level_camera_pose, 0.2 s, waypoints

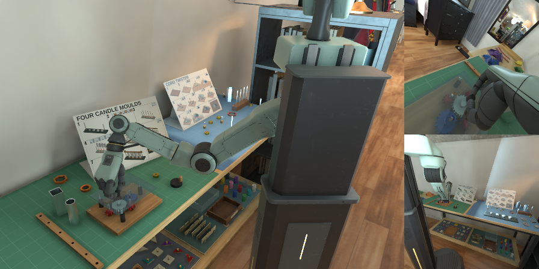R -299 735 871, 5 100 -1, -30 1 -95, 4, tips 23 38 128, 24 70 130, 8 54 76, -13 51 67. Base. Camera 821, 1 47 88, 100 -3 0
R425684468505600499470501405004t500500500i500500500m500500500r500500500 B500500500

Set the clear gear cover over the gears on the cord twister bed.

R425684468505600499470501405000t501510495i502491495m500499501r500499500
